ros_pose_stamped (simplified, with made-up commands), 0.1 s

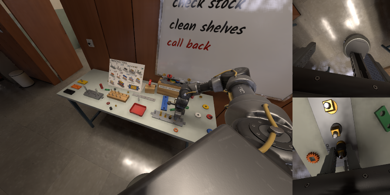R 400 -463 47, 0 0 -100, 66 -75 1, 23. L 465 429 470, 0 0 -100, 0 -100 0, 110. Base. Head -28 46. Camera 121 -38 747, 61 -33 -72, -47 -88 0
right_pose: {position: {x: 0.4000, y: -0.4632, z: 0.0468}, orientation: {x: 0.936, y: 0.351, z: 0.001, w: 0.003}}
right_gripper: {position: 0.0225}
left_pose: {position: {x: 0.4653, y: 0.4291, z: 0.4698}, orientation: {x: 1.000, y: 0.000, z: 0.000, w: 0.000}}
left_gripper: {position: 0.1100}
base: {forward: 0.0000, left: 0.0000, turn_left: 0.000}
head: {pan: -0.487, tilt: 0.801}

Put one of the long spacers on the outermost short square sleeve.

right_pose: {position: {x: 0.4000, y: -0.4633, z: 0.0367}, orientation: {x: 0.936, y: 0.352, z: 0.002, w: 0.003}}
right_gripper: {position: 0.0127}
left_pose: {position: {x: 0.4654, y: 0.4292, z: 0.4697}, orientation: {x: 1.000, y: 0.000, z: 0.000, w: 0.000}}
